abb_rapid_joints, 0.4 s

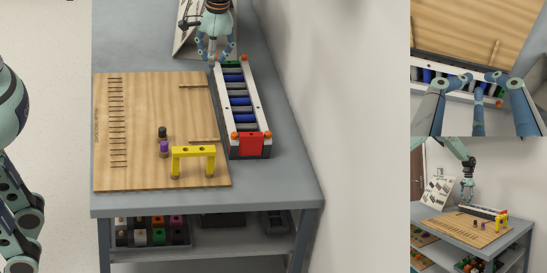R joints -4 42 78 0 56 -71, 596 40 984, 0 0 -100, 26 97 0, 25, tips 0 -21 146, 18 10 147, -18 10 146. Torso joints 320. Base. Camera 344 -1460 1951, 13 77 -63, 99 -11 6
MoveAbsJ [-3.9,42.5,77.6,-0.4,56.1,-71.0], vmax, fine, tool0;
g_MoveTo 25.3;
Set_thumb [0.0,-20.6,146.4];
Set_index [18.2,10.0,146.8];
Set_middle [-17.8,10.2,146.3];
Set_torso [320.0];
Set_base [0.0,0.0,0.0];

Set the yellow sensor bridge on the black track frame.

MoveAbsJ [7.5,38.5,84.2,0.6,53.8,-88.6], vmax, fine, tool0;
g_MoveTo 25.5;
Set_thumb [0.0,-20.6,146.3];
Set_index [18.2,10.8,146.8];
Set_middle [-18.1,10.5,146.4];
Set_base [0.0,0.1,0.0];
